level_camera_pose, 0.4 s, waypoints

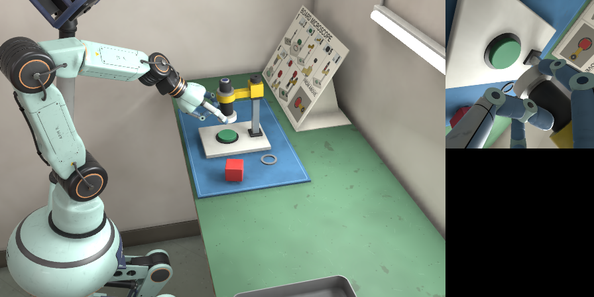R -40 753 1221, 67 73 14, 71 -69 14, 50, tips 0 28 103, 33 15 150, -31 14 149. Base. Camera 852, -2 58 82, 100 3 0
R490688555567573514571431514050t500500500i500500500m500500500 B500500500

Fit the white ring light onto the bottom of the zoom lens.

R491688554563573528566431529034t500500499i485496497m513496497
